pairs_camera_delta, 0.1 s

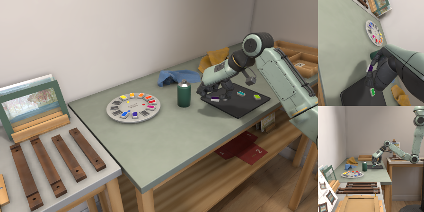R 213 -30 907, 18 64 75, -95 -8 30, 12, tips 23 34 129, 24 77 131, 8 53 82, -13 50 72. Base. Camera 530, -5 -85 -53

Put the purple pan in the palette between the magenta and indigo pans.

position x=-46 y=+3 z=-22 rotation rx=+0.1 ry=+5.7 rz=+4.0 grip=-4 thumb thumb_x=+0 thumb_y=+2 thumb_z=-1 index index_x=+0 index_y=-3 index_z=-1 middle middle_x=+0 middle_y=+0 middle_z=+0 ring ring_x=+0 ring_y=+0 ring_z=+0 | base forward=+0 left=+0 turn_left=+0.0
